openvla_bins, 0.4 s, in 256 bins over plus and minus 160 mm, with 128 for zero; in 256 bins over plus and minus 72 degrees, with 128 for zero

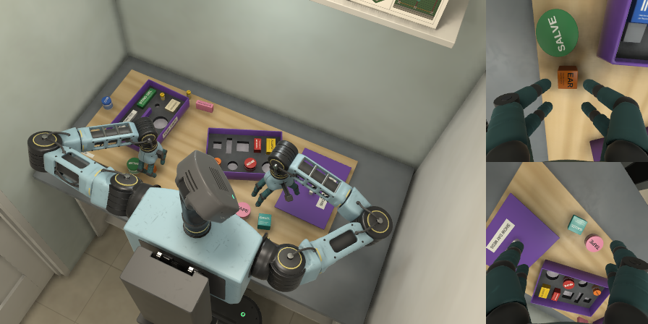R 104 97 1526, -3 52 86, -94 26 -20, 112, tips 19 -66 131, 19 66 131, -19 66 131, -19 -66 131. L -318 15 1717, -3 52 86, 42 -77 48, 42, tips 18 29 131, 19 -29 131, -19 -29 131, -19 29 131. Base. Camera 1555, 3 -51 -86

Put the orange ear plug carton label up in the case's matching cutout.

128 128 128 128 128 128 255 128 128 128 128 128 128 128 128 128 128 128 128 129 128 128 128 128 128 96 128 128 128 128 128 128 128 128 128 128 128 128 128 128 128
